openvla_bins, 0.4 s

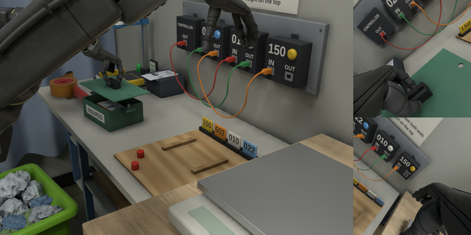R 99 -149 748, 1 92 40, 86 -21 47, 81, tips 13 -10 103, 18 89 104, 3 90 105, -11 90 102, -24 88 86. L -205 -115 1193, 1 92 40, -77 26 -58, 16, tips 12 -26 104, 20 -54 105, 6 -55 105, -8 -35 47, -18 -35 43. Base. Camera 512, -1 -91 -40

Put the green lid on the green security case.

128 128 128 128 128 128 255 128 128 128 128 128 128 128 128 128 128 128 128 128 128 128 125 134 135 128 128 128 4 128 128 128 128 128 128 128 128 128 128 128 128 128 128 128 128 128 128
